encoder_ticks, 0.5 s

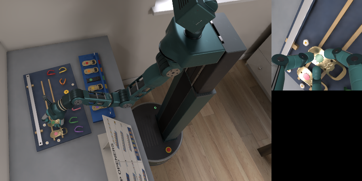R joints 2 27 93 12 -55 169, 670 10 42, 42 6 -90, -89 -13 -43, 27, tips 0 -15 149, 22 12 152, -23 13 152. Torso joints 579. Base. Camera 419 488 1135, -19 -46 -87, -97 24 9
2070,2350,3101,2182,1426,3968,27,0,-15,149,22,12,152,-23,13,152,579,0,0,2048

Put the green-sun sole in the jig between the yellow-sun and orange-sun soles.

2150,2291,3268,2237,1308,3935,12,0,-15,149,9,6,146,-10,6,147,579,0,0,2048
